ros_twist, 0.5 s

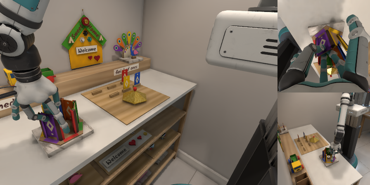R 580 279 121, 7 -14 -99, 29 -95 15, 1, tips 0 -6 145, 90 -29 144, 6 8 148, -6 8 148, -89 -29 145. Base. Camera 138 480 435, 43 -78 -46, -86 -51 6

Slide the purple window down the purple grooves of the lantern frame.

twist: {linear: {x: -0.001, y: 0.001, z: -0.009}, angular: {x: 0.00, y: 0.00, z: 0.00}}
gripper: {position: 0.000}
thumb: {thumb_x: 0.002, thumb_y: 0.000, thumb_z: 0.002}
index: {index_x: 0.000, index_y: 0.000, index_z: 0.000}
middle: {middle_x: 0.000, middle_y: 0.000, middle_z: 0.000}
ring: {ring_x: 0.005, ring_y: 0.003, ring_z: -0.002}
little: {little_x: 0.000, little_y: 0.000, little_z: 0.000}
cmd_vel: {linear: {x: 0.000, y: 0.000}, angular: {z: 0.000}}
